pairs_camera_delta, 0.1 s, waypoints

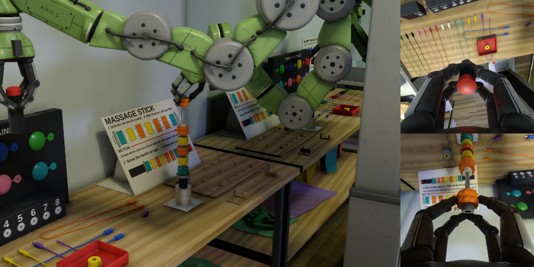R -64 -118 1561, -48 64 60, -63 22 -74, 35, tips 18 -24 146, 18 26 146, -18 4 146, -18 -7 146. L -393 -66 1030, 0 96 28, 74 -19 65, 0, tips 18 7 146, 18 -7 146, -18 -9 145, -18 5 145. Base. Camera 1414, 0 -96 -28

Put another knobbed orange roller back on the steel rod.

R: position x=+0 y=+14 z=+4 rotation rx=+0.2 ry=+0.4 rz=+0.4 grip=-15 thumb thumb_x=+0 thumb_y=+9 thumb_z=-3 index index_x=+0 index_y=-14 index_z=-4 middle middle_x=+0 middle_y=-14 middle_z=-7 ring ring_x=+0 ring_y=+13 ring_z=-6 | L: position x=+1 y=+0 z=+0 thumb thumb_x=-1 thumb_y=-9 thumb_z=-4 index index_x=+6 index_y=+15 index_z=-7 middle middle_x=+6 middle_y=+14 middle_z=-7 ring ring_x=+4 ring_y=-15 ring_z=-8 | base forward=+0 left=+0 turn_left=+0.0
